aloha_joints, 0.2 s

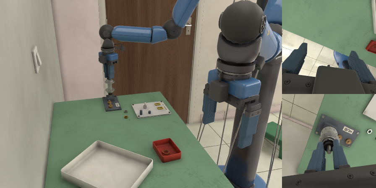R joints 25 19 76 0 -95 -45, 512 -413 147, 0 0 -100, -34 94 0, 20. L joints 25 40 73 0 -114 -25, 596 457 327, 0 0 -100, 0 -100 0, 94. Torso joints 845. Base. Camera 988 793 631, -44 -80 -42, -88 48 0
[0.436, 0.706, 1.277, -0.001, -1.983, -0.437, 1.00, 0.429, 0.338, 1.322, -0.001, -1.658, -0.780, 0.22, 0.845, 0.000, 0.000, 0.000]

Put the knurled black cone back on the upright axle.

[0.436, 0.707, 1.275, -0.001, -1.982, -0.436, 1.00, 0.428, 0.339, 1.316, -0.001, -1.654, -0.309, 0.00, 0.845, 0.000, 0.000, 0.000]
